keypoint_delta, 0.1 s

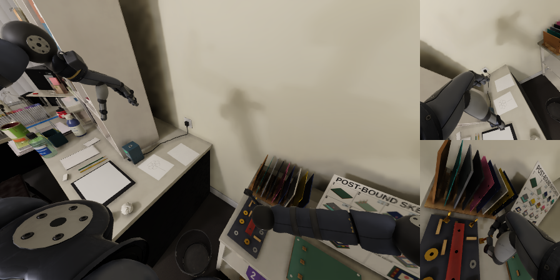R 275 663 253, 8 100 4, 90 -9 42, 0, tips 18 36 106, 19 53 108, 7 44 65, -10 42 58, -22 41 53. L -308 227 438, 0 100 0, -48 0 -88, 96, tips 15 12 123, 21 -106 124, 4 -106 125, -13 -107 122, -28 -104 102. Base. Camera 739, 0 64 77, 100 0 0

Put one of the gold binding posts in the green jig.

R525482482496501498504500502t501503499i501497499m500500500r500499500l500500500 L500500500
